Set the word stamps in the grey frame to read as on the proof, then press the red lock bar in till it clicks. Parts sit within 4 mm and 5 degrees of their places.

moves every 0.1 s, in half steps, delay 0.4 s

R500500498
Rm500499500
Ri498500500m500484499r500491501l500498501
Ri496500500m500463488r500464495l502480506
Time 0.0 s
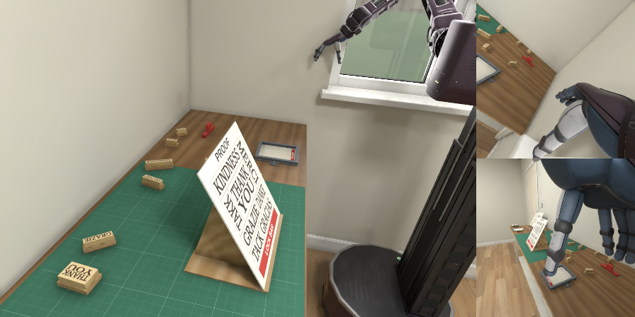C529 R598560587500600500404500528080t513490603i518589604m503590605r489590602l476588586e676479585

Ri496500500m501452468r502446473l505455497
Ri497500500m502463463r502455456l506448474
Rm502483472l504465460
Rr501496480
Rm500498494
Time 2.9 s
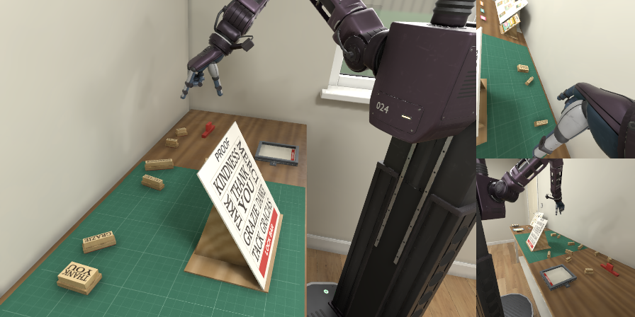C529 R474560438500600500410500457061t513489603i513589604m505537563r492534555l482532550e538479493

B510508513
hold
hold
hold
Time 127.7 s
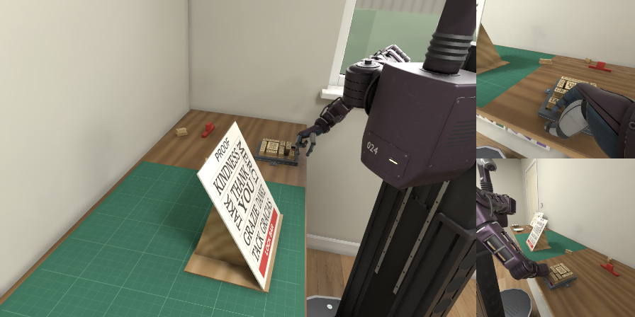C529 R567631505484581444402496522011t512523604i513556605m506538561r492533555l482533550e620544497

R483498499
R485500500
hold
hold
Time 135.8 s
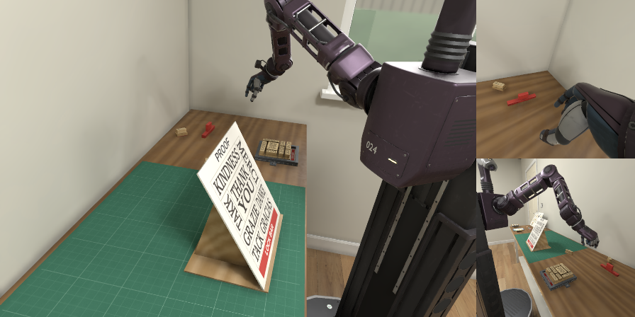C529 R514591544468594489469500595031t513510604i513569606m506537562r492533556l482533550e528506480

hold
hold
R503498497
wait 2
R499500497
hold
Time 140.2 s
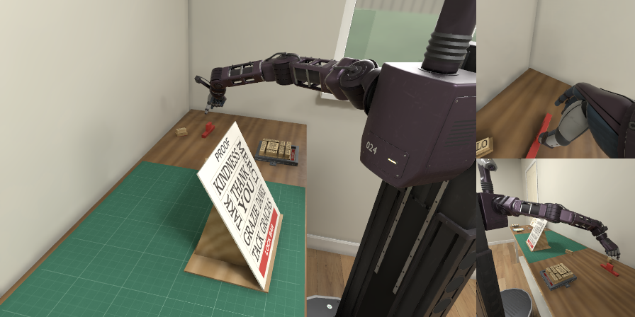C529 R475614561468594511531500595037t513505604i513573606m506537562r492533556l482533550e541554502

R502510496
hold
hold
hold
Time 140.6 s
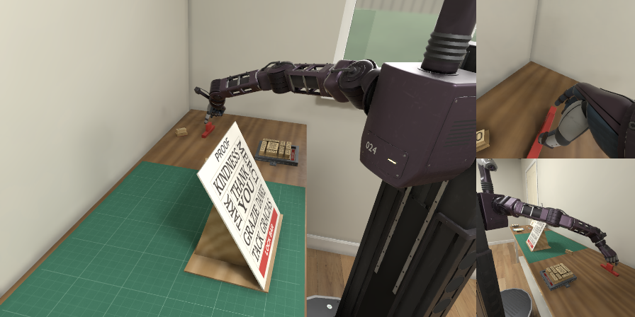C529 R475624561468594511530499595037t513505604i513573606m506537562r492533556l482533550e537560500

hold
hold
R503496497
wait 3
R502508496
R502518496t500502500
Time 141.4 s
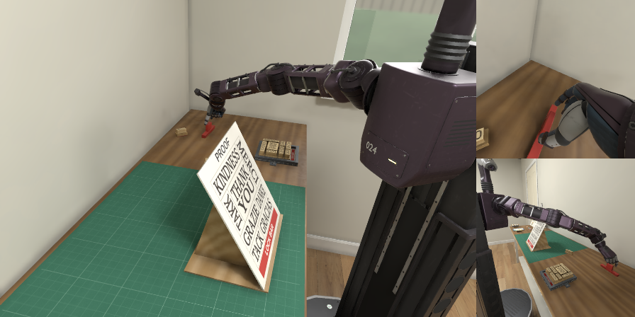C529 R475625561468594511531499595037t513505604i513573606m506537562r492533556l482533550e537561499

R502524496t500507500i500495500m500500499r500500499l501500499
R502522496t500505500i500496500m499500500l501500500
R502516496i500496500
R502514496t500504500i500497500
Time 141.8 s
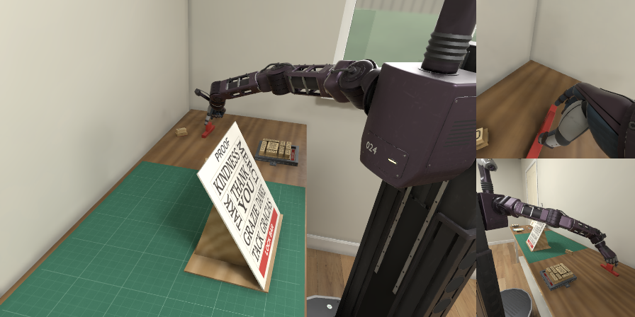C529 R475626561468594511530499595037t513505604i513573606m506537562r492533556l482533550e537561499

Rt500499500i500500499
R502502496t500504500i500495500m500500499l500500499
Rt500499500i500501500m501500500l500499500
Rt500504500i500495500
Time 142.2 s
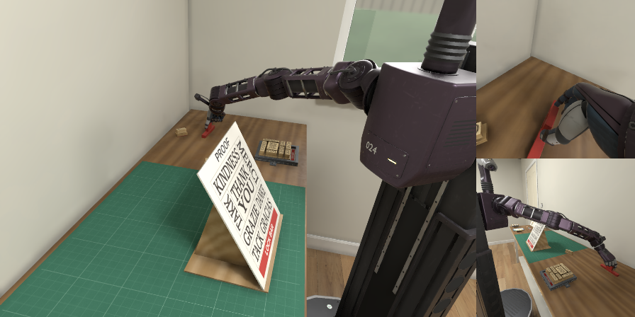C529 R475630561468594511530499595030t513510604i513569606m505537562r492533555l483533550e535565497

Rt500504500i500495500r500500501
Ri500495500
Rt500499500i500499500
Rt500504499i500496499m500500499r500501499l500501499
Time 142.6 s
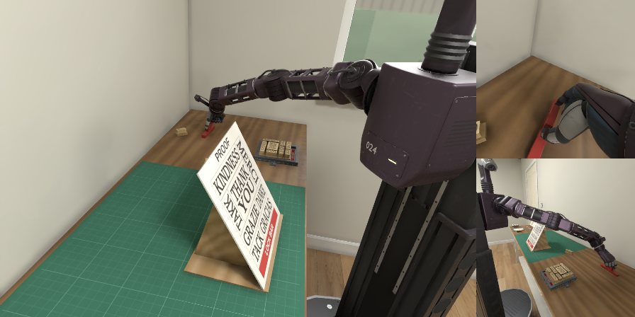C529 R475631561468594511531499595027t513512604i513567605m505537562r492533555l482533550e534566496

Rt500506499i501494499m500500497r500500498l500500498
Rr500500497
Rt501507499m500500497l500500498
Rm500500497r500500498l500500498
Ri500494499r500500498
Rm500500498l500501498
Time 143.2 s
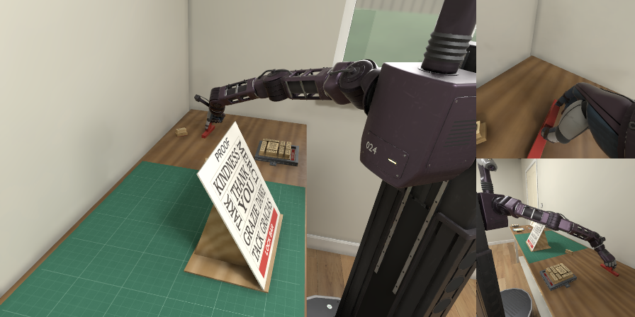C529 R475631561468594511531499595023t513514604i512563605m506537561r492534555l482533549e534566496

hold
R503492497t500506500m500500499r499501499
R503484497
R503472497
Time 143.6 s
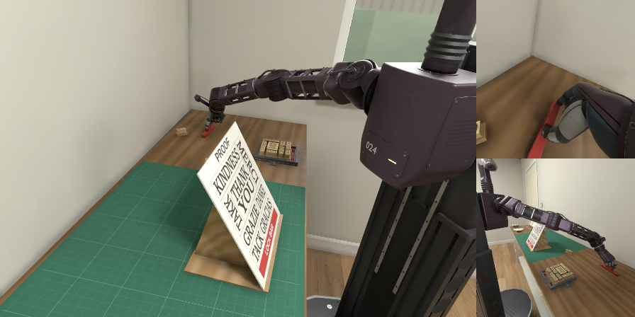C529 R475631561468594511531499595023t513515604i513563605m506537557r492533552l482533547e534566496

R504460495r500501499
R512444492
R528432485
R553446470
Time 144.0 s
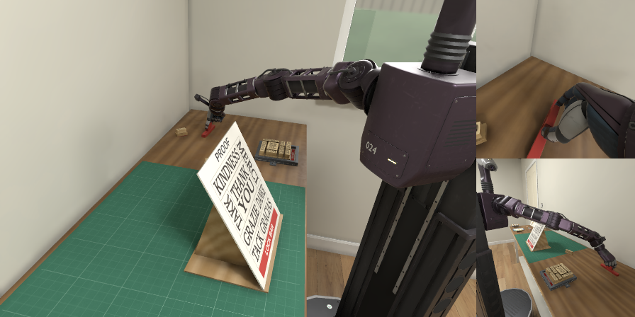C529 R475630561468594511531499595023t513514605i512563605m506537556r492534551l482534546e535565497

R578468456500498500500
R598486445498496499500
R609490441498496499500e566404514
R612494438
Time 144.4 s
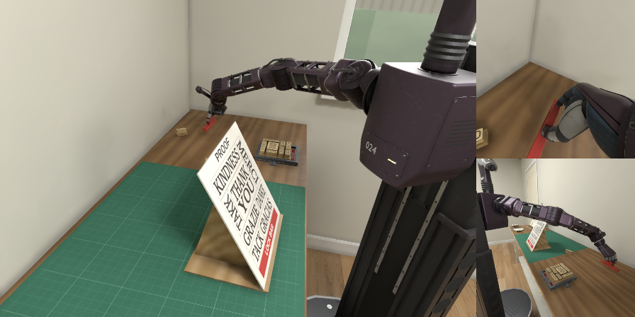C529 R477620560468594511531499595023t513514605i512563605m506537556r492535550l482534545e541556503

R615496437498498499500
R614496438496496498500
R612498438496496498500e559448494
R611498440498496499500e574468498
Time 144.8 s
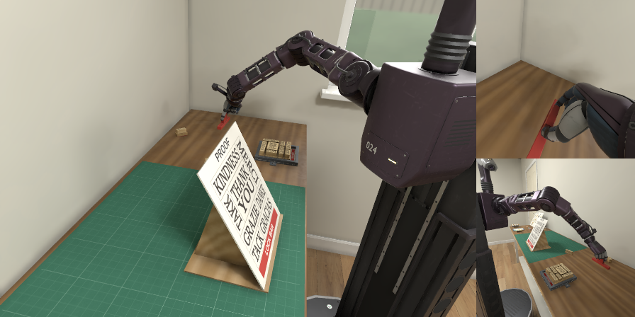C529 R494616551467594511529498596023t513514605i512563605m506537556r492535550l482534545e555536508

R609502439499496497500e588488501
R611504440e601502500
R609506439498496499500e608512495
R609508439500496500500e619520488
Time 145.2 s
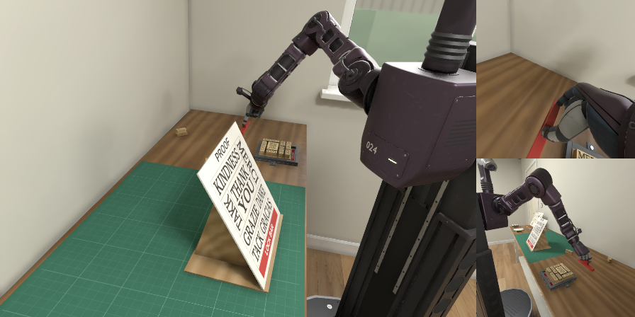C529 R516615539467594510526499596023t513514605i512563605m506537556r492535550l482534545e566522507

R605508439500496500500e621528478
R594514445e615530473
R579516455498498499500
R555520466
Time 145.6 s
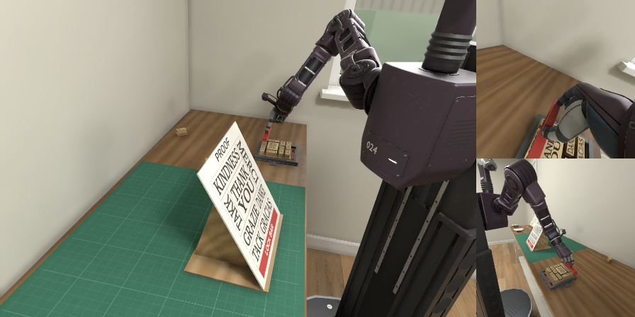C529 R537616528467594509524499597023t513514605i512563605m506537556r492535550l482534545e585521507

R533522477
R515516489
hold
hold
